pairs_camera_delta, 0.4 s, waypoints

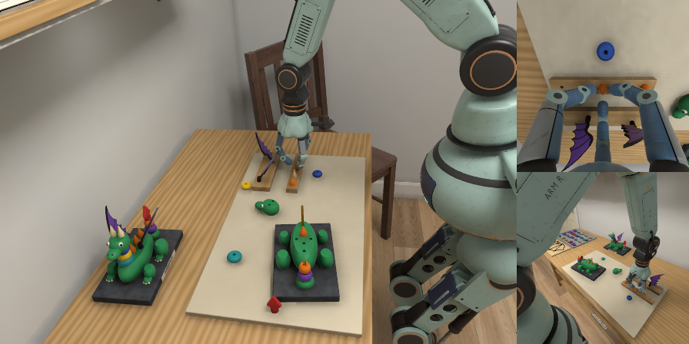R 106 -33 1198, 8 84 54, -67 44 -59, 24, tips 0 -20 147, 17 10 146, -17 10 146. Base. Camera 684, -8 -84 -54

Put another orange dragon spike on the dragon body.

position x=+0 y=+14 z=+9 rotation rx=+0.0 ry=+0.0 rz=+0.1 grip=-1 thumb thumb_x=+0 thumb_y=+0 thumb_z=+0 index index_x=-1 index_y=+0 index_z=+0 middle middle_x=+0 middle_y=+0 middle_z=+0 | base forward=+0 left=+0 turn_left=+0.0
